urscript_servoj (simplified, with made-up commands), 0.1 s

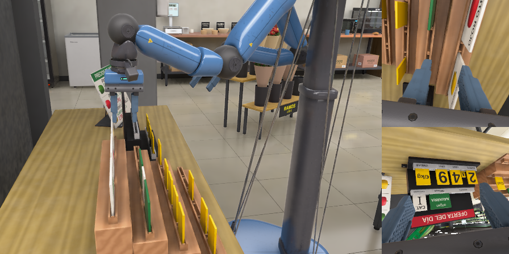R joints 1 -35 135 36 -65 -47, 344 -105 1058, 55 51 -65, -66 75 2, 94. L joints 28 35 79 1 -112 -106, 567 472 1102, 3 0 -100, 98 20 3, 40. Torso joints 840. Base. Camera 401 1322 1383, -1 -94 -34, -100 1 2
right: servoj([0.0246, -0.6133, 2.3554, 0.6201, -1.1347, -0.8282])
right: rq_move(0)
left: servoj([0.4884, 0.6109, 1.3822, 0.0127, -1.9606, -1.8535])
left: rq_move(146)
set_torso([0.840])
set_base([0.000, 0.000, 0.0000])

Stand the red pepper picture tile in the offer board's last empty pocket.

right: servoj([0.0249, -0.6151, 2.3567, 0.6202, -1.1340, -0.8289])
left: servoj([0.5509, 0.7285, 1.1719, -0.0010, -1.8953, -1.9214])
set_base([0.000, 0.000, 0.0002])
